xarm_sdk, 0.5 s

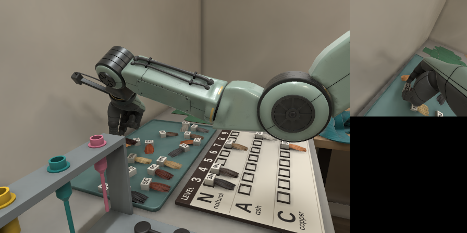R 670 449 875, 18 25 -95, 82 -58 0, 11, tips 19 36 148, 21 77 149, 8 54 76, -14 51 68. Base. Camera -6 514 1149, 89 -32 -32, -35 -94 -3
arm.set_servo_cartesian([670.1, 449.4, 875.4, 179.9, -17.6, 54.7])
arm.set_gripper_position(78)
arm.move_thumb(19.1, 35.8, 147.8)
arm.move_index(20.6, 77.3, 149.4)
arm.move_middle(7.8, 53.6, 76.1)
arm.move_ring(-13.6, 51.4, 67.9)
base.move(0.0, 0.0, 0.0)

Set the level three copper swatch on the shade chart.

arm.set_servo_cartesian([585.1, 377.6, 880.4, 179.7, -17.1, 52.8])
arm.set_gripper_position(0)
arm.move_thumb(21.1, 48.9, 144.6)
arm.move_index(22.6, 63.3, 145.3)
arm.move_middle(7.8, 53.7, 76.0)
arm.move_ring(-13.6, 52.3, 67.6)
base.move(-0.1, 0.0, 0.0)
